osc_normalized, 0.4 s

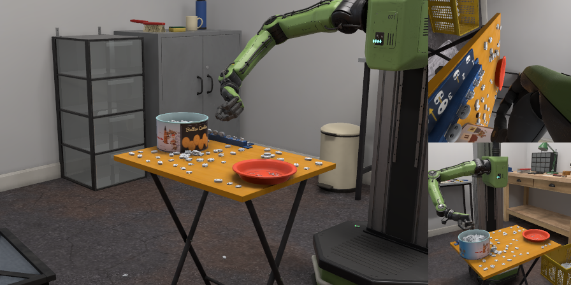R 434 -397 76, 85 9 -52, -5 99 9, 0, tips 17 39 106, 19 51 108, 6 44 68, -10 41 60. Base. Camera 1630 945 444, -64 -73 -24, -76 66 1

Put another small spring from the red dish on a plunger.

[0.012, 0.078, -0.006, -0.040, -0.307, -0.015, 1.00, 0.000, 0.000, 0.000, 0.000, 0.000, 0.000, 0.000, 0.000, 0.000, 0.000, 0.000, 0.000, 0.000, 0.000, 0.000]
